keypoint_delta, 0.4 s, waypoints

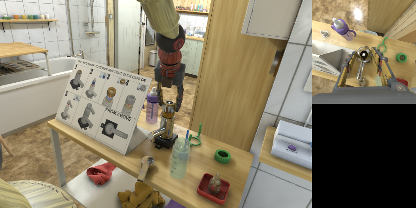R 76 320 689, 11 90 42, 96 1 -28, 53. Camera 503, 3 43 90, 100 -8 0

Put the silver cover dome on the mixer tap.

R501509500510501498491501503
